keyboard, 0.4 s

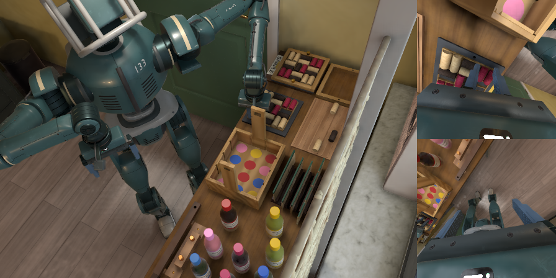R -376 869 526, 0 100 0, -91 0 -42, 110. L 24 1157 869, 0 100 2, -96 -1 29, 30. Base. Camera 1221, -11 82 55, 99 13 0

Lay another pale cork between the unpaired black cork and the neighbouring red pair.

L> d52 s29 q17 z22
